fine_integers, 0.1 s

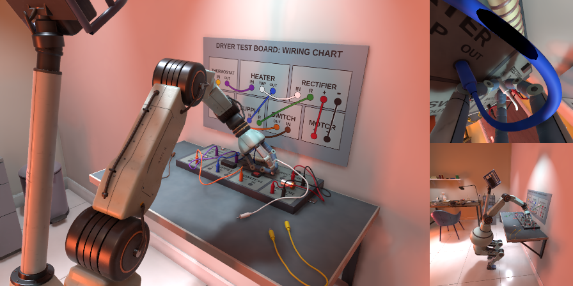R 578 -12 50, 15 -68 -72, 30 -66 69, 12, tips 0 -13 145, 12 9 147, -12 7 147. Base. Camera -260 -480 505, 71 61 -36, 65 -76 1
57768,-1225,4967,23295,4340,292,1205,0,-1304,14455,1218,878,14696,-1197,729,14652,0,0,0

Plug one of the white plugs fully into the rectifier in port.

57755,-1385,5017,23989,4965,304,1637,0,-1568,14451,1419,1000,14652,-1392,872,14608,-2,4,0
